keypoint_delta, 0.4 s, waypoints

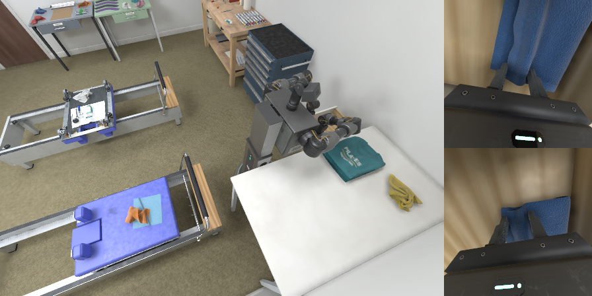R 795 1389 946, 4 99 -11, -93 -1 -38, 42. L 736 1389 1087, 6 99 -14, -92 0 -38, 42. Base. Camera 2081, -2 84 54, 100 2 0

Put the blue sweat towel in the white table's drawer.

R500494500501501501501501501 L500494500506501502497500499 B500500500
